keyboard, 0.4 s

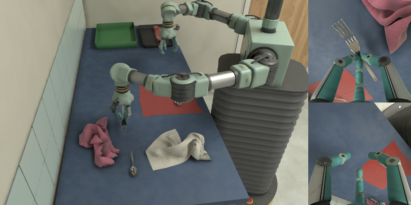R 76 725 1454, 0 100 0, 30 0 -95, 50, tips 0 -33 147, 29 16 146, -28 16 146. L -138 820 970, 0 100 0, -99 0 -13, 2, tips 0 14 146, 5 -4 146, -6 -4 146. Base. Camera 874, 0 61 80, 100 0 0

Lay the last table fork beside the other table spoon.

R> x1 L> d16 r8 w15 q1 x2
